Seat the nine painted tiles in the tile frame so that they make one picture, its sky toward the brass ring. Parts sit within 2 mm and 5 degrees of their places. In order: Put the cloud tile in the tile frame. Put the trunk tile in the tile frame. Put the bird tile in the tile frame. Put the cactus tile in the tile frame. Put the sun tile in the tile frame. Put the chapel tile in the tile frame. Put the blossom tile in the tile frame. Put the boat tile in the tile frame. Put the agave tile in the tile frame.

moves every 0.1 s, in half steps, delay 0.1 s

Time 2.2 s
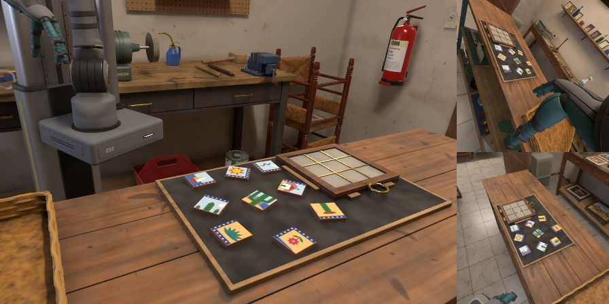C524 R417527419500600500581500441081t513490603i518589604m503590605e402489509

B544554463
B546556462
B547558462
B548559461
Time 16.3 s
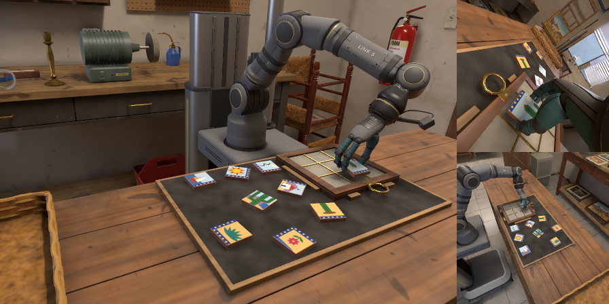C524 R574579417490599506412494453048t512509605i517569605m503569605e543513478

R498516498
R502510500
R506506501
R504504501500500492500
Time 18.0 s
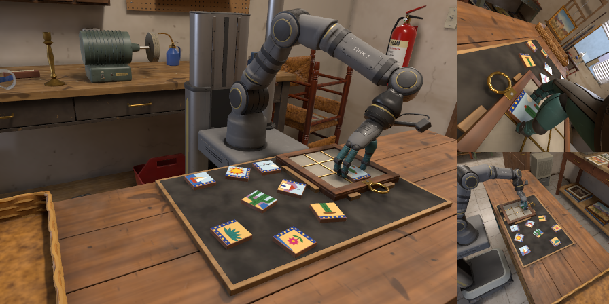C524 R575582416497600505412500452051t511507605i517571605m503571605e542512478

R500484500498500500500t500496500i500505500m500505500
R496478497t501496500
R490470488496504499500
R479470473498508500500
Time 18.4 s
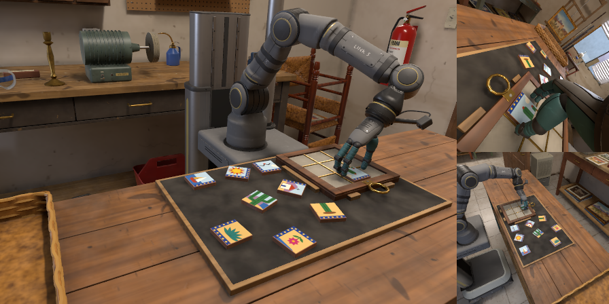C524 R575580416497600504412499452059t512503605i517575605m503575605e541511479

R463478450498516498500
R447488429496522497500i501500500
R430496407496528497500
R420500395496530499500
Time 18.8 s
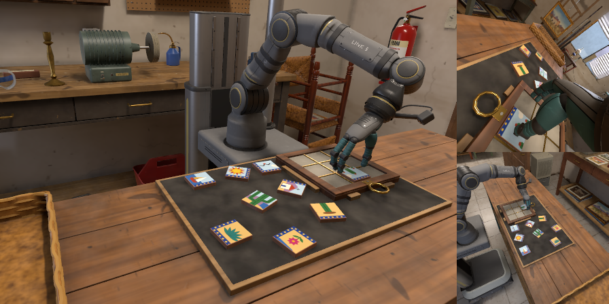C524 R568576407499600503408500461060t512503605i518576605m503576605e541514475

R420504395496530499500
R430510407494528499500
R445514426494522499500
R458518445496516499500
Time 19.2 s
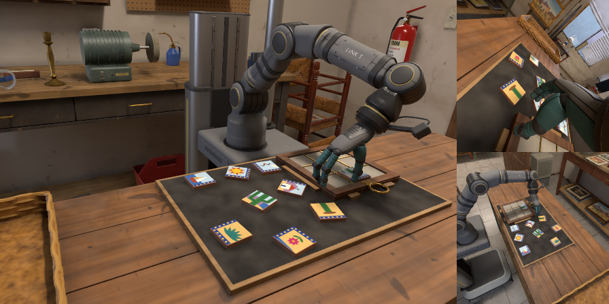C524 R556577390500600501402500478060t512503605i518575605m503576605e541522464

R472518464498510500500
R482516478498506500500
R492510488
R495504493
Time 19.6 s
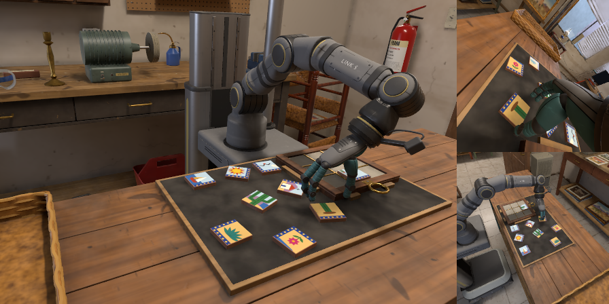C524 R551580384500600500401500484060t512503605i518575605m503576605e541526460

hold
hold
R500500500
hold
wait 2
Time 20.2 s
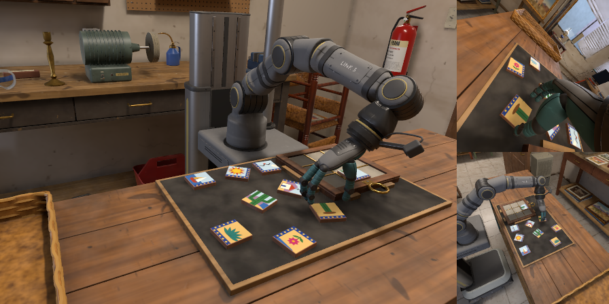C524 R551580383500600499401500484060t512503605i518575605m503576605e541527460

R500510502
R500520502
R500528502502502500500e495506495
R500528502e495506493
R500524502
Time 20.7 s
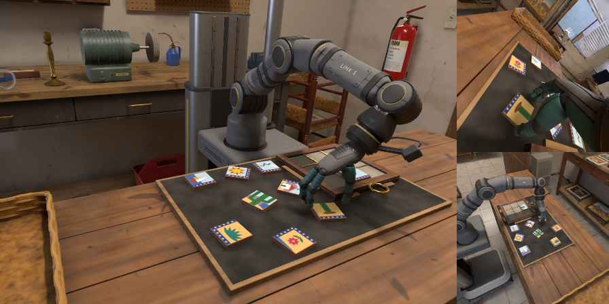C524 R551584384500600500401500484060t512503605i518575605m503576605e541527459

R500516502
hold
hold
hold
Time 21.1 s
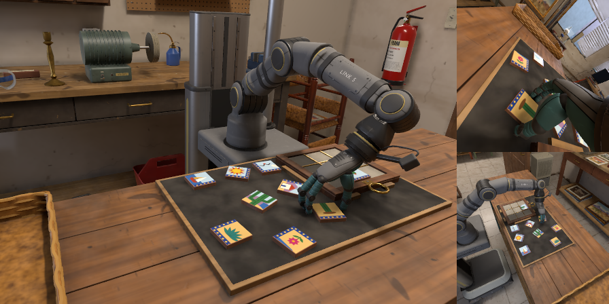C524 R551586384500600500401500485061t512503605i518575605m503576605e541527459

R500498498t500503500i500497500m501497500
Rt500505500i500495500m501495500
R500500498i500494500m500495500
R498500498t500505500i500495500m500495500
Rt500504500m500496500
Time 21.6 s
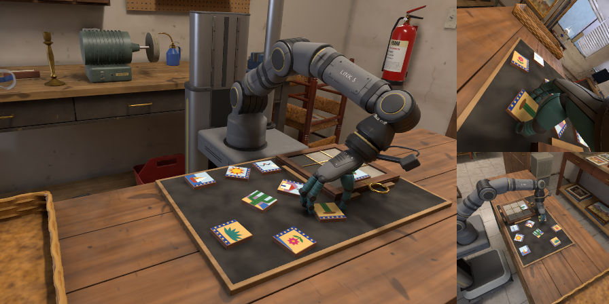C524 R551586384500600500401500485050t512507605i518570605m503570605e541528459

Rt500502500m500500501
Rt501506500i500496500m500499500
R500498500t501510500i499494500m500498500
R500488502t501511499
R499474504500498500500t501512499i500492499m500496499
R500458508500488500500
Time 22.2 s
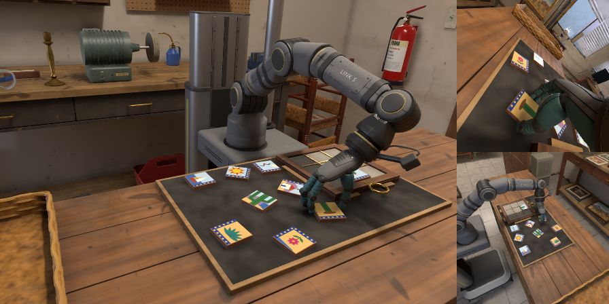C524 R551585384500600500401500485048t513509605i518569605m503570605e541527459

R501450515500474500500i500491499
R505450525502452500500t500511499
R507456538502432500500
R511470549502412502500
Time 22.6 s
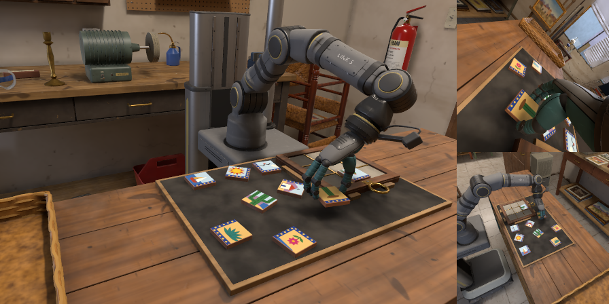C524 R552577387499600501408500462048t513509605i518569605m504569605e537518467

R513484558501398504500
R515494562501390504500
R514500564503386505500
R512500565501386504500
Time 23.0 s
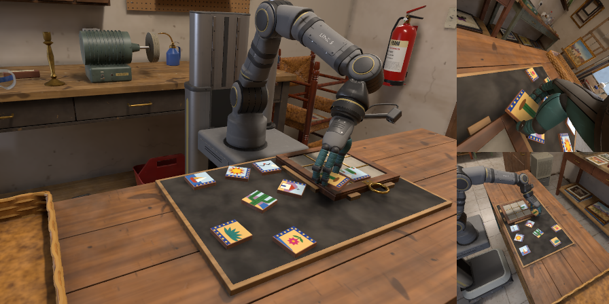C524 R554575397496600500448498415048t512509605i518568605m503569605e529505486

R512500563501386504500
R513500560499392504500
R512500555500400502500
R511500551500408502500
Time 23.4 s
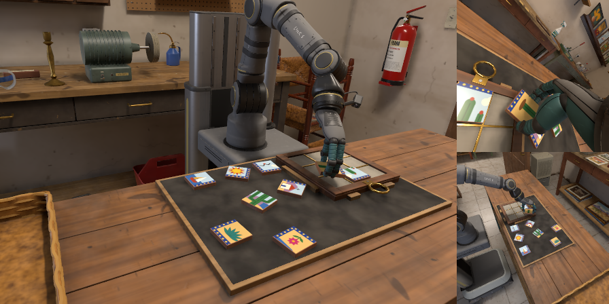C524 R556575408494600497510498401048t512509605i518568605m503569605e523501502

R509498547498412502500
R510498545498412502500
R511498549498406500500
R514500554498398500500
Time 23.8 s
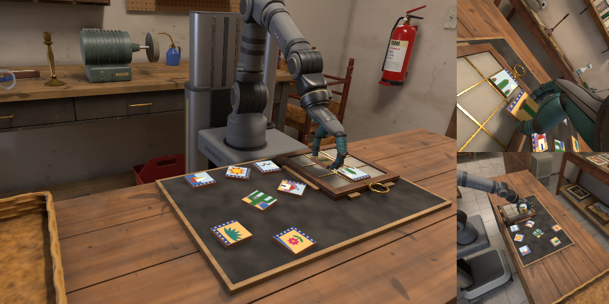C524 R558575417494600493559498419048t512509605i518568605m503569605e520500509

R516498556498390498500
R517498558496386497500
R517496558496384497500
R515498560498384498500
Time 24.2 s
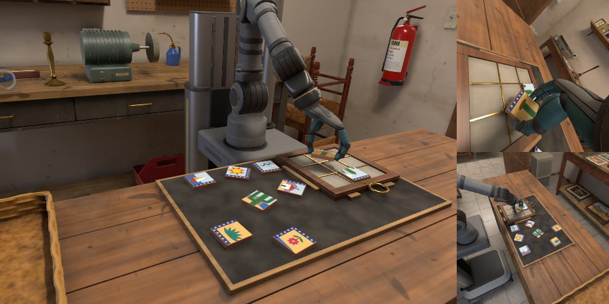C524 R560575427500599488596497471048t512509605i518568605m503569605e518500508

R514500556498392498500
R511504549500404498500
R509508540501424496500
R506512530502440498500
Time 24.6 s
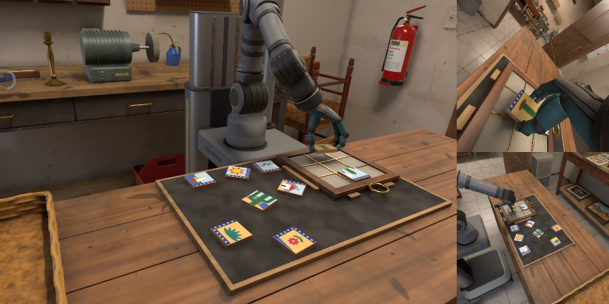C524 R562576436508599489596496528048t512509605i518568605m503569605e521501501

R504512519502460498500
R504512513502474500500
R503508507500486500500
hold
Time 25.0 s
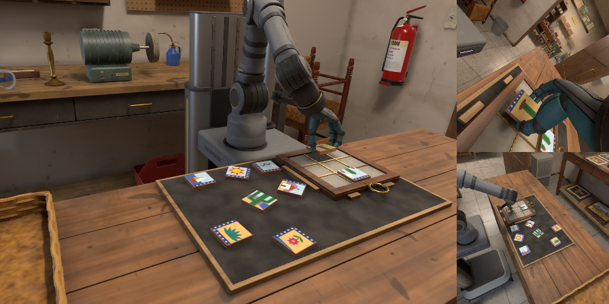C524 R563578439510599491589495546048t512509605i518568605m503569605e523501498

hold
hold
R500508498504500501500
R500518498506500503500
R500522498
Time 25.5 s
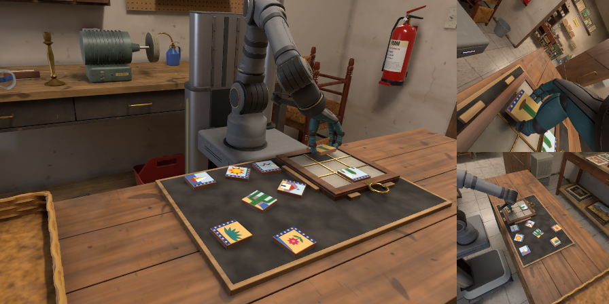C524 R563579439510599492588495547048t512509605i518568605m503569605e523502497

R500518498
R496510497
R494504497
R494504499499500506500
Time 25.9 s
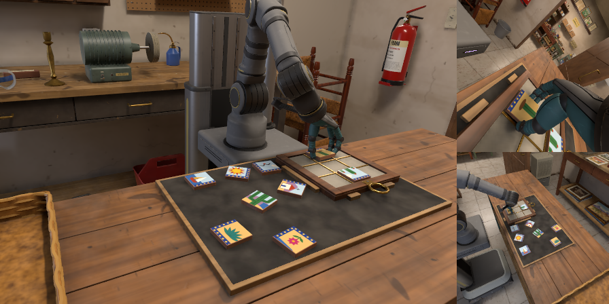C524 R563582439509599493588495547048t512509605i518568605m503569605e524502495

R500504500498500510500
R499502504498500510500
R499500504
R497500504
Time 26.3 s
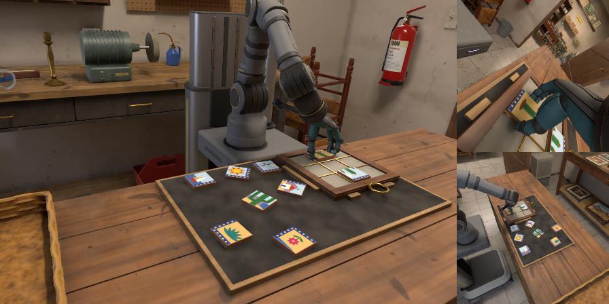C524 R563582439504600492588500547048t512509604i518569605m503569605e524502496

hold
hold
R500500502t501508500i500494500m500497500
R500500502498498500500t500503500i500498500m500499500
Rt500499500i500501500m500501500
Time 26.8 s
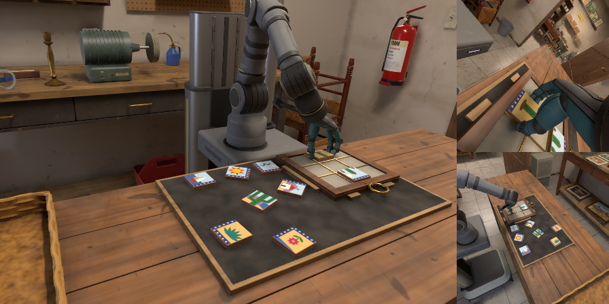C524 R563582439504600492588500547048t511508605i517569605m503569605e524502496

R498500502t500499500i500502500m500502500
R498498502498500500500t500499500i500502500m500502500
R498494500t500498500i500503500m500503500
R500486500502500500500t501496500i500505500m500505500
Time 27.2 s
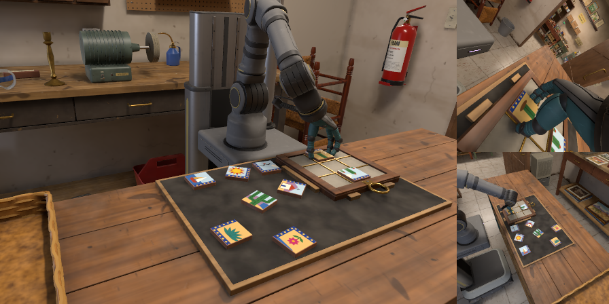C524 R562582439504599491588501547053t511506605i517571605m503572605e523501497

R498476498504502501500
R493470495504510501500
R483468491504524501500t501499500
R470476488504544501500
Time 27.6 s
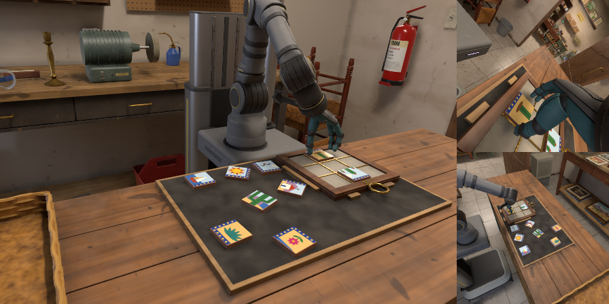C524 R561578439503600492590500543060t512503605i517575605m503576605e522501499

R456488483504564501500
R443496477504584501500
R434498473504598501500
R428498472504604499500
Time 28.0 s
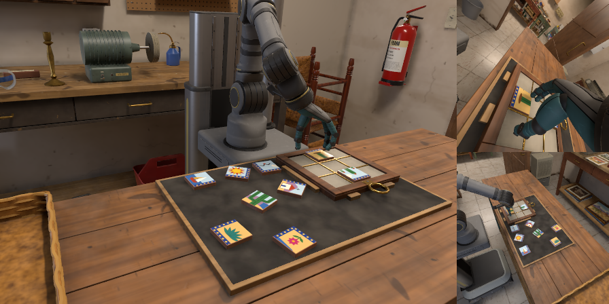C524 R553576436500600494600500500060t513503605i517575605m503576605e518501507

R426500472504606499500
R426500472504608499500
R426500472504606499500
R434502475505598497500
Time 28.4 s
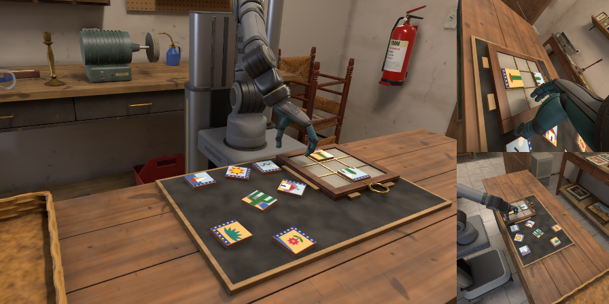C524 R540576431499600498580500440060t513503605i517575605m503576605e515501518

R441508478503584496500
R455514481500566498500
R466518485500550500500
R478518490500532500500
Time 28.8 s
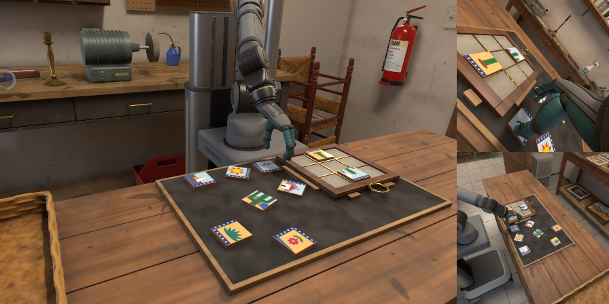C524 R531578428500600500548500412060t513503605i517575605m503576605e517502522

R485516493500520500500
R493512497500510500500
R496506497500506500500
R498502498
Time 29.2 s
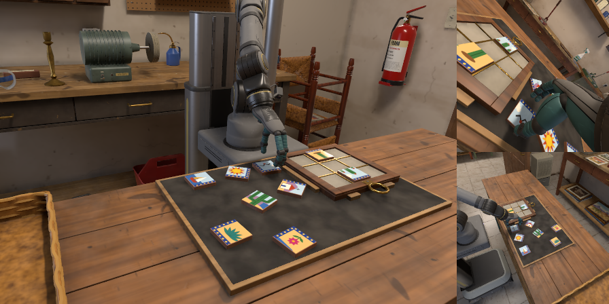C524 R529580427500600500539499408060t513503605i517575605m503576605e517502522

hold
hold
R500510498
R500522498502500500500
R498530500
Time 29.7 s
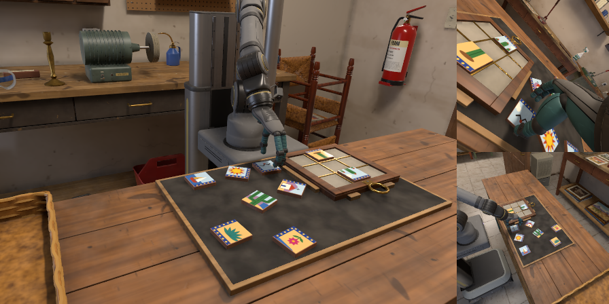C524 R529581427500600500539499408060t513503605i517575605m503576605e517502521

R498530500
R498522500
R498514498
R500506498500502500500
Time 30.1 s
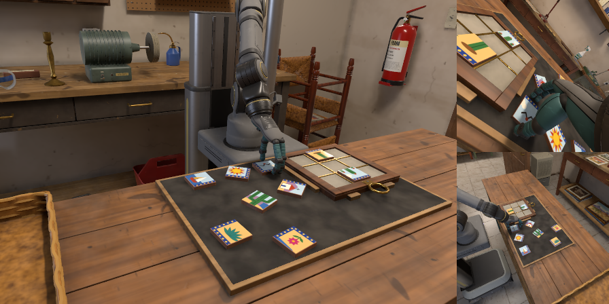C524 R529586427500600500539500408060t513503605i517575605m503576605e517501519

R500502498
hold
hold
R500500498t500505500i500495500m500495500
R502500498
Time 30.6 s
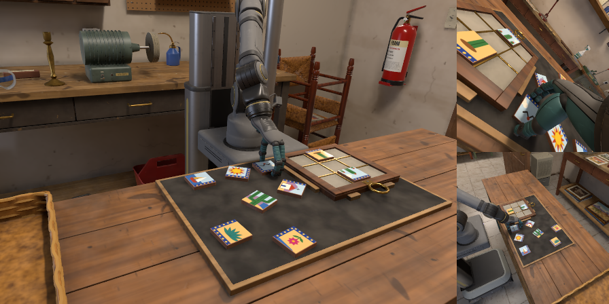C524 R529586427500600500538500407060t513503605i517575605m503576605e517501519

Rt500505500i500495500m500495500
Rt500504500i500496500m500495500
Rt500501500i500499500m500499500
Rt500505500i500497500m500499500
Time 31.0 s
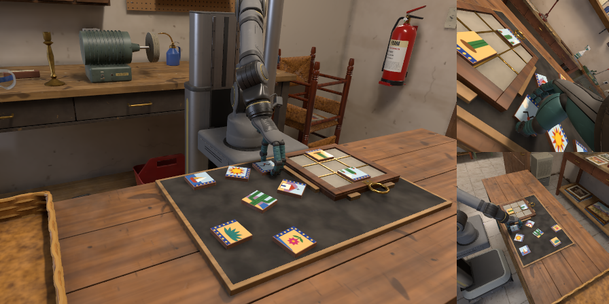C524 R529586427500600500538500407049t513509605i517569605m503570605e517501519

Rt500509500i500494500m500498500
R500498500t501511500i500493500
R498488500t501512499i500492499m500496499
R500474498m500495499
R512460492502498500500
R528450483502498498500
R552452471505496497500
